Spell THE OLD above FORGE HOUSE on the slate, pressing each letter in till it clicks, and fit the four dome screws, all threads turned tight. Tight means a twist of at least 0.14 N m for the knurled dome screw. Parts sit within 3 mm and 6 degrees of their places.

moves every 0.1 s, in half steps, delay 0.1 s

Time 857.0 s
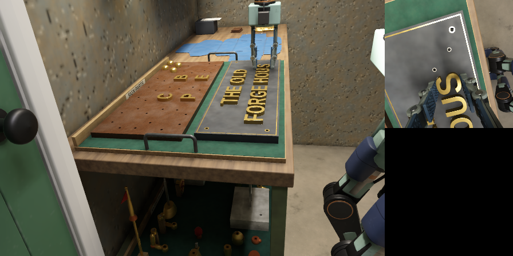C527 R552576506499600501596501473043e603440477

hold
R499500502
R499496502
R500482500
R500470500500498500500
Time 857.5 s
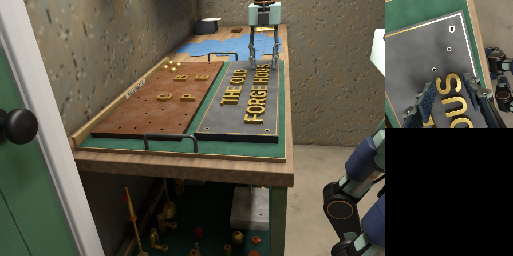C527 R552576506499600501596501473052e603440477

R502478501
R499490502
hold
R500500500500500500478
hold
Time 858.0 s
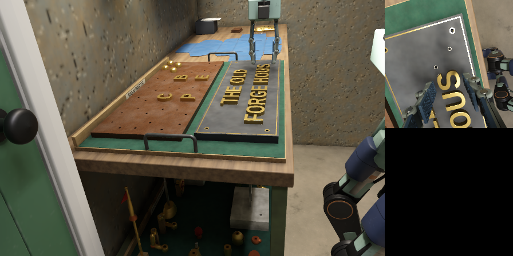C527 R552572506499600501597501474052e605438475

hold
hold
hold
hold
R500502500
R500514500
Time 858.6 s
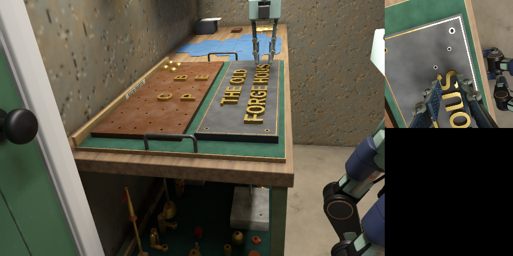C527 R553572506499600501596501474030e605438475

R500524500
R498528499
R498528499
R498524499
R498518499
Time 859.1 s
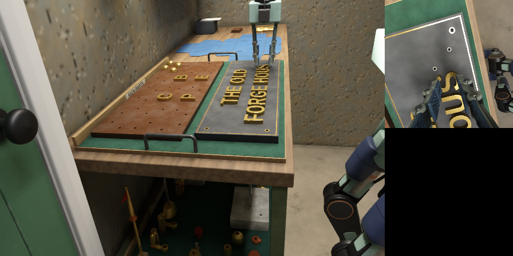C527 R553574506499600501597501474031e604439476

hold
hold
R496502501498500499503
R486486497498500499508
R462478493e495498496
